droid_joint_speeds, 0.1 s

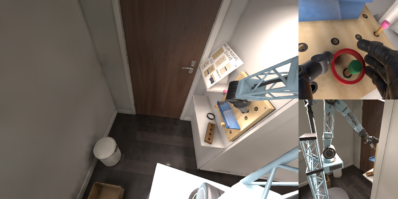R joints 9 2 4 135 87 -26 -119, 626 -171 433, 58 -49 -65, 81 42 41, 61, tips 0 -42 177, 30 25 179, 0 43 178, -30 47 180. Torso joints 507. Base. Camera 16 226 939, 66 20 -73, 29 -96 0

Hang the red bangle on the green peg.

[-0.01, 0.08, 0.00, 0.05, -0.25, -0.03, 0.29, 0.69, 0.000, 0.000, 0.000, 0.000, 0.000, 0.000, 0.000, 0.000, 0.000, 0.000, 0.000, 0.000, 0.000, 0.000, 0.000, 0.00]
